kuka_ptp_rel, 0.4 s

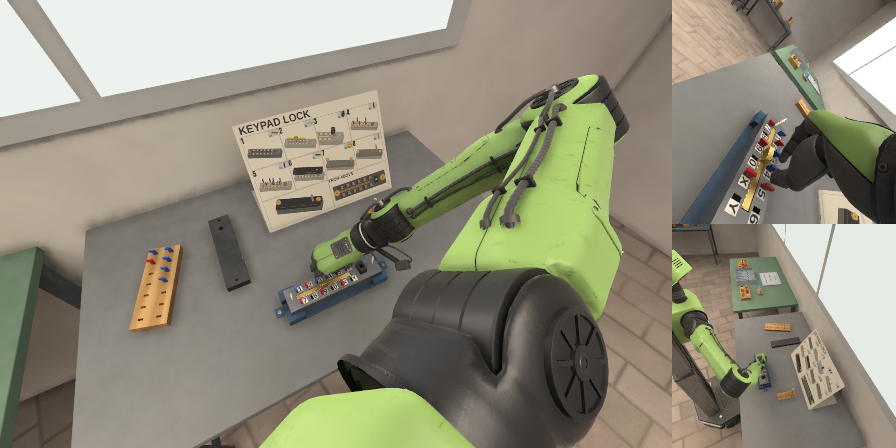R joints -52 96 125 -1 34, 346 -273 72, 32 -1 -95, 37 92 11, 7, tips 17 29 126, 16 60 125, 7 44 74, -10 41 66. Torso joints 765. Base. Head -46 52. Camera 103 -55 663, 43 -45 -78, -72 -70 0

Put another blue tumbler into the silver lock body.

PTP_REL {A1 -0.10, A2 0.00, A3 -0.27, A4 0.30, A5 -0.01}
GRIP(3.9)
SET_thumb({thumb_x -1.2, thumb_y 4.3, thumb_z -1.1})
SET_torso({t1 18.2})
